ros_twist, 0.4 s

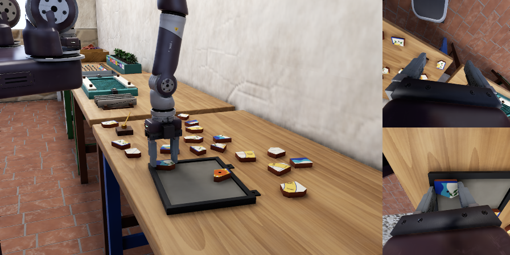R 314 -274 37, 0 0 -100, 95 -33 0, 54. L 297 237 239, -1 0 -100, 0 100 0, 94. Base. Camera -313 -1026 431, 67 68 -29, 72 -70 1

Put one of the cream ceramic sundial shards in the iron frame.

right_twist: {linear: {x: 0.002, y: 0.000, z: 0.008}, angular: {x: 0.00, y: 0.00, z: 0.00}}
right_gripper: {position: 0.069}
left_twist: {linear: {x: 0.000, y: 0.000, z: 0.000}, angular: {x: 0.00, y: 0.00, z: 0.00}}
left_gripper: {position: 0.094}
cmd_vel: {linear: {x: 0.000, y: 0.000}, angular: {z: 0.000}}
